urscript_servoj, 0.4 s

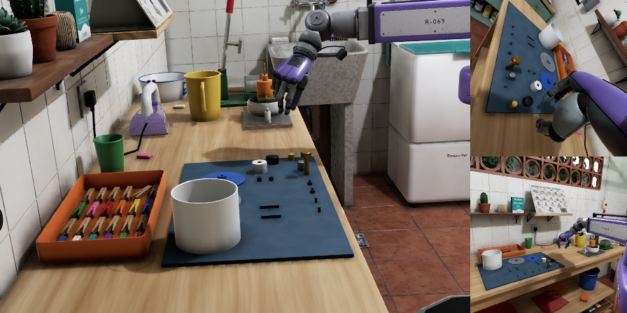R joints 47 88 9 38 -68 -86, 509 -325 139, 15 -17 -97, 89 45 6, 34, tips 15 23 122, 24 72 123, 6 73 123, -9 31 78, -18 32 70. Torso joints 687. Base. Camera 1371 894 513, -47 -82 -32, -86 51 -6
servoj([0.8128, 1.5390, 0.009, 0.6667, -1.1850, -1.4956])
rq_move(161)
set_thumb([0.015, 0.023, 0.122])
set_index([0.024, 0.072, 0.123])
set_middle([0.006, 0.073, 0.123])
set_ring([-0.009, 0.031, 0.078])
set_little([-0.018, 0.032, 0.070])
set_torso([0.687])
set_base([0.000, 0.000, 0.0000])

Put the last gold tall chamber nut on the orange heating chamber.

servoj([0.6966, 1.5123, 0.011, 0.6985, -1.2746, -1.7040])
set_ring([-0.008, 0.031, 0.078])
set_base([0.000, 0.000, 0.0001])
